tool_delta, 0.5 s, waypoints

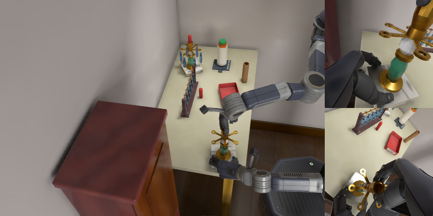R 147 1010 791, -3 98 -19, 6 19 98, 23, tips 8 28 123, 24 63 125, 7 68 125, -10 43 56, -22 42 51. L 146 1175 756, 0 64 77, 99 9 -7, 73, tips 21 -4 125, 24 -92 126, 9 -91 125, -10 -40 65, -21 -40 58. Base. Camera 1215, -8 73 68, 99 11 0

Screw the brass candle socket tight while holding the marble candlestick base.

R498500498502501514485t514526492i498490497m499485495r499500500l501499501 L496502504499499500502t494502500i500501500m498499500r500500500l500500500 B500500500
